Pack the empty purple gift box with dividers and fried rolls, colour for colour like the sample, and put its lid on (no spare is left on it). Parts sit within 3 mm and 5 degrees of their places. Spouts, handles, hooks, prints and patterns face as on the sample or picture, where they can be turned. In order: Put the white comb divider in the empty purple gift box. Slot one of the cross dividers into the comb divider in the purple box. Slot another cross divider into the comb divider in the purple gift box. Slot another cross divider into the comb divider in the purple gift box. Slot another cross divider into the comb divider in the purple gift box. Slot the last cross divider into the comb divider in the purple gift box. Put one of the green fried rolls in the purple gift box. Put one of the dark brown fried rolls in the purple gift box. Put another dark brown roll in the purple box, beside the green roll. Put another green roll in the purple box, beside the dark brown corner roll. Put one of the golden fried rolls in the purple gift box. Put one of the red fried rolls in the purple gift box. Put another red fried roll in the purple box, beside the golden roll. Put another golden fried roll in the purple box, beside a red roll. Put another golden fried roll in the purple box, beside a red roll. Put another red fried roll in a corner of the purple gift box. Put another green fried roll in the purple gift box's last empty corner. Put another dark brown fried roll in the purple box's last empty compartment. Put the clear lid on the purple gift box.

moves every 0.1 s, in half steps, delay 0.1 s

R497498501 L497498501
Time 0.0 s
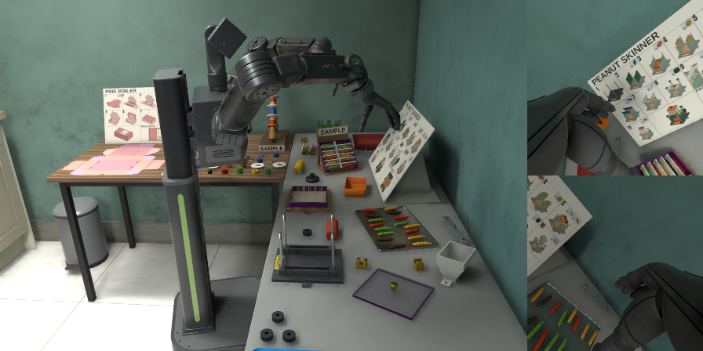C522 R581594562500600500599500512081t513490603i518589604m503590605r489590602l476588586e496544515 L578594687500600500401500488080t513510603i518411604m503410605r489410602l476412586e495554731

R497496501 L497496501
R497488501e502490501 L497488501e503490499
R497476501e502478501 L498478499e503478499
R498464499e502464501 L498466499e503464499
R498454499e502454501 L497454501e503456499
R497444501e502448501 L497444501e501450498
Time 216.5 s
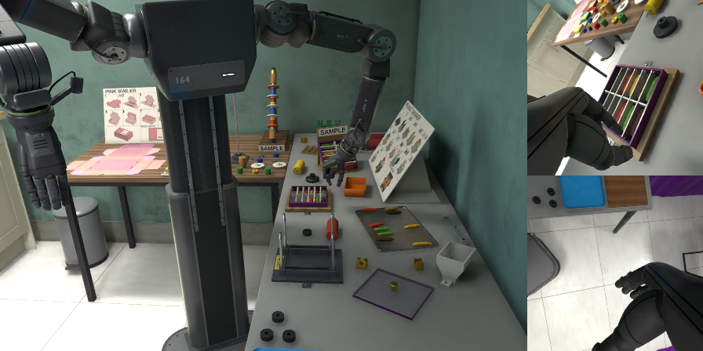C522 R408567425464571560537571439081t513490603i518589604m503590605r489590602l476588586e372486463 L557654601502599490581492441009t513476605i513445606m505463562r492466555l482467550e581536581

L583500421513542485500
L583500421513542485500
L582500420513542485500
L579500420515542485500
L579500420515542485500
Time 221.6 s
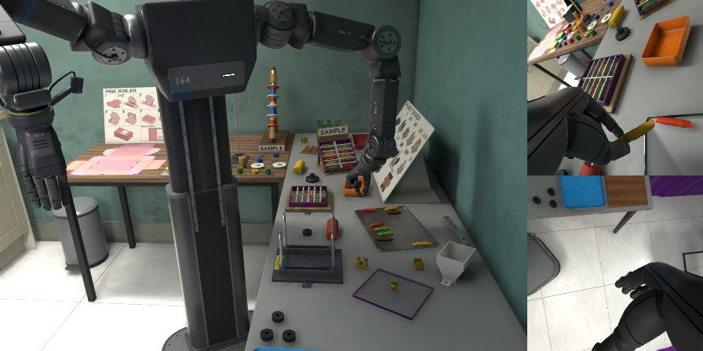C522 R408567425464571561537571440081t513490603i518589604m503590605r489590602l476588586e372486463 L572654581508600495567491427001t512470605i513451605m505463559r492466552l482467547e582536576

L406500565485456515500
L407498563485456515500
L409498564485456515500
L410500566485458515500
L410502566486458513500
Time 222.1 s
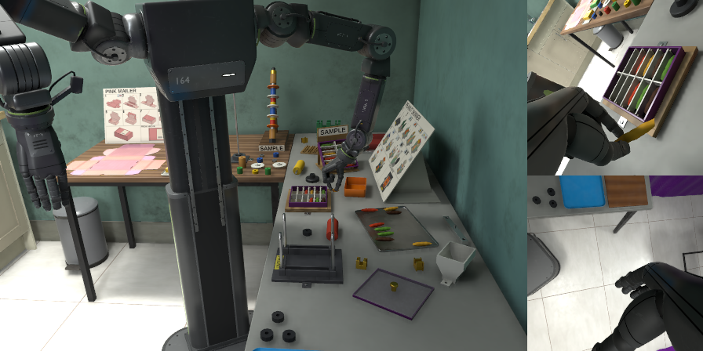C522 R408567425464571561537571440081t513490603i518589604m503590605r489590602l476588586e372486463 L549654595500599484590494457001t512470605i513451605m505463559r492466552l482467547e580536584

L413504566486460513500
L418508560487462511500
L429516552488466509500
L446528539490474506500
L463534525493482505500
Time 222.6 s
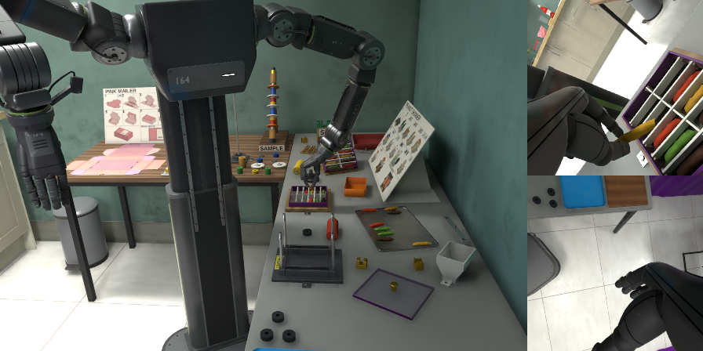C522 R408567425464571561537571439081t513490603i518589604m503590605r489590602l476588586e372486463 L532657607497597475599499483001t512470605i513451605m505463559r492466552l482467547e573544592

L481528514
hold
hold
hold
L499508502504498500500
L501516503506496501500
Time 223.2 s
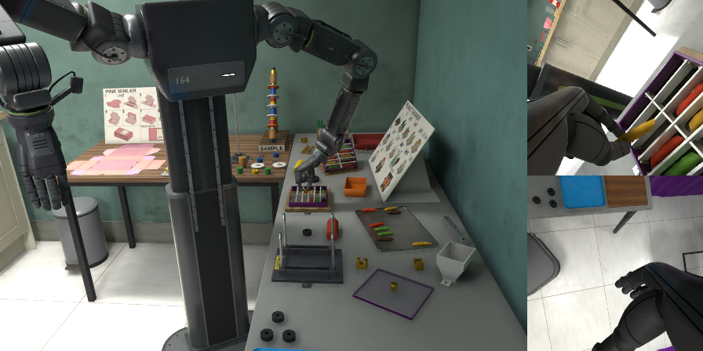C522 R408567425464571560537571440081t513490603i518589604m503590605r489590602l476588586e372486463 L530660609497596473599500487001t512470605i513451605m505463559r492466552l482467547e571549594

L501524503
L499528502
L499528502
L497524501
L499516502
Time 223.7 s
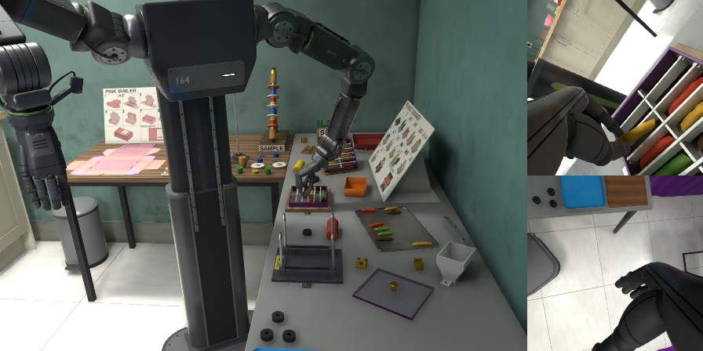C522 R408567425464571560537571439081t513490603i518589604m503590605r489590602l476588586e372486463 L530665609496597476599501489001t512470605i513451605m505463559r492466552l482467547e569553593

hold
Lt502496499m500500499
hold
hold
Lt500498499i500502499
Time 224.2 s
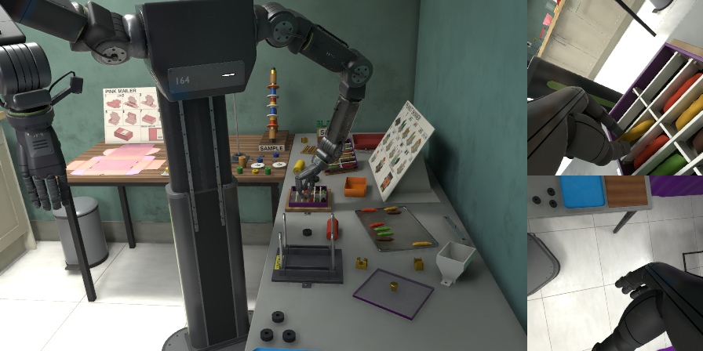C522 R408567425464571560537571439081t513490603i518589604m503590605r489590602l476588586e372486463 L530667609496597476599501489001t513470605i513451605m505463559r492466552l482467547e567555593

Lt499500500i500499500m500500501
Lt499501500
Lt500501500i500498500
Lt500502500i500498500
Lt500503500i500497500
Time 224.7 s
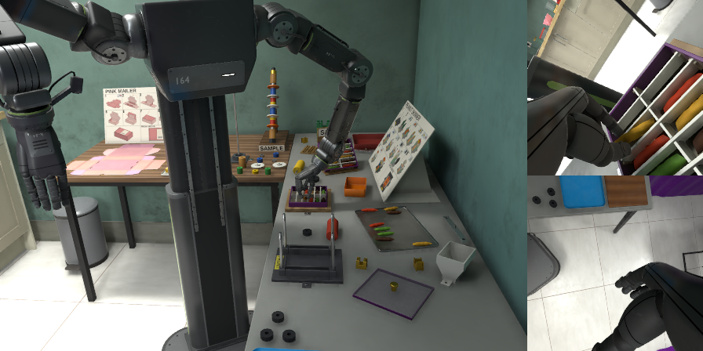C522 R408567425464571560537571439081t513490603i518589604m503590605r489590602l476588586e372486463 L530667609497597476599501489003t513472605i513450605m505463559r492466552l482467547e568555593

Lt500504500i499496500m500500501r500500501l500500501
Lr500500502
Lm500500502l500500501
Lr500500502l500500501
Ll500500501
Ll500500501
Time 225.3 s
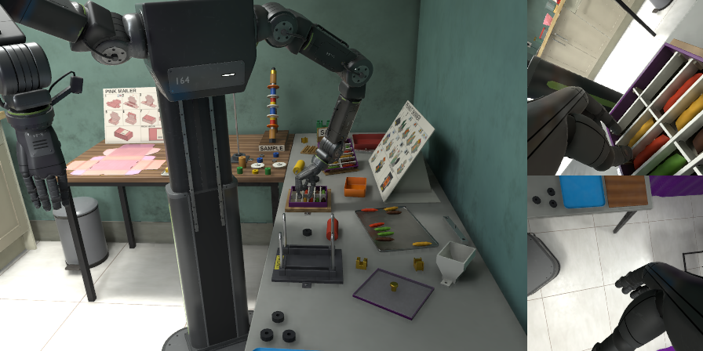C522 R408567425464571560537571439081t513490603i518589604m503590605r489590602l476588586e372486463 L530667609497597476599501489009t513476605i513445605m505463562r492466555l482467549e568555593

Lm500500501l500500501
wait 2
L500480500
L502460497500502500500
L517440482504510497500
L535434462506520494500
L550446443508532493500
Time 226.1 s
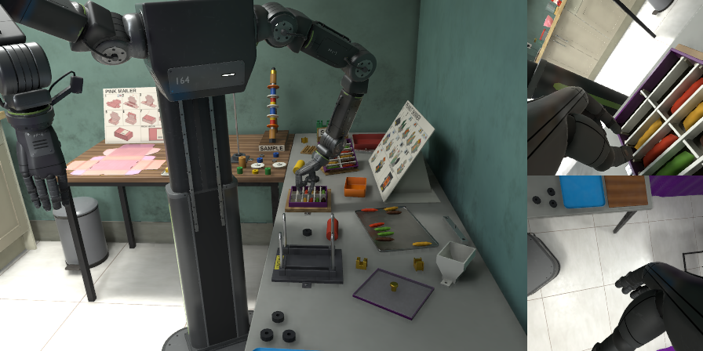C522 R408567425464571560537571439081t513490603i518589604m503590605r489590602l476588586e372486463 L531662608497597477599500487009t513476605i513445605m505463562r492466555l482467550e571549593

L560466433509538491500
L566484427509540489500
L569494426510540487500
L567500425510540487500
L567500425510540487500
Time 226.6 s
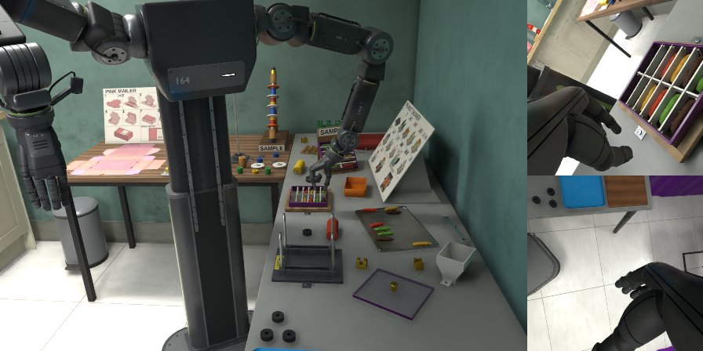C522 R408568425464571560537571440081t513490603i518589604m503590605r489590602l476588586e372486463 L543654594498599484592495460009t513476605i513445605m505463562r492466555l482467550e580537583

L569502426510540487500e508498473
L571502427511540485500e506502478
L571502427511542485500
L569500426511542485500
L567500425510540487500
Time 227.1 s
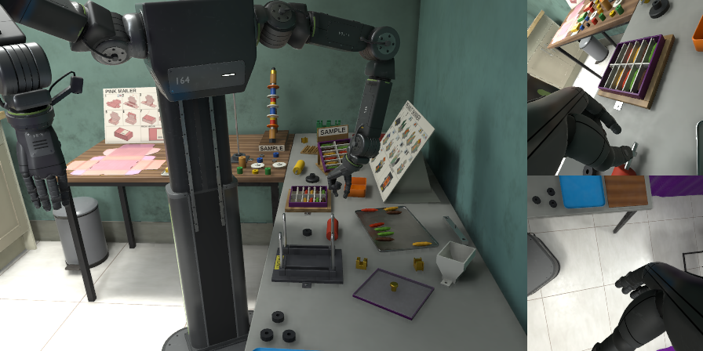C522 R408568425464571560537571439081t513490603i518589604m503590605r489590602l476588586e372486463 L558654578503600491575492434009t513476605i513445605m505463562r492466555l482467550e582537576

L566500427510540487500
L564500426510540487500
L565500429510542487500
L566500427510540487500
L564500426510540487500
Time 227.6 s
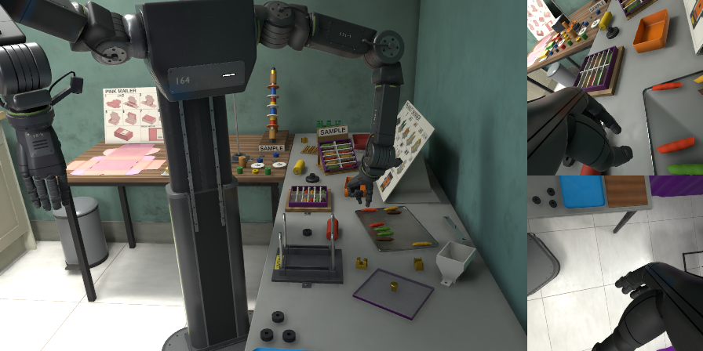C522 R408567425464571560537571439081t513490603i518589604m503590605r489590602l476588586e372486463 L573654561511599497550492414009t513476605i513445605m505463562r492466555l482467550e583541567

L563500428510540487500
L563500428510540487500
L563504428510540487500
L562514430510540487500e482532426
L558538434510538487500
